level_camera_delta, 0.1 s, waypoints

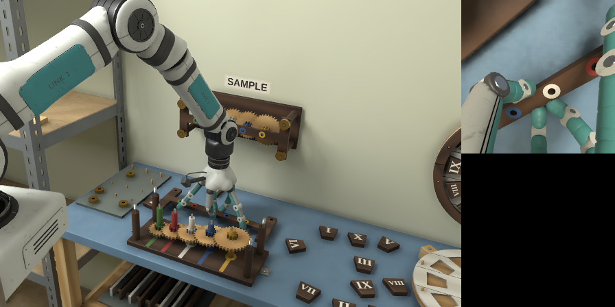R -3 655 998, 0 100 1, 38 0 93, 20, tips 0 -18 146, 99 -32 141, 10 15 146, -10 15 146, -94 -31 143. Base. Camera 688, 3 43 90, 100 -6 0

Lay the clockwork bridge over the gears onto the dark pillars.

R498468494499500499486t500521487i501500500m492484490r509483490l505502502 B500500500
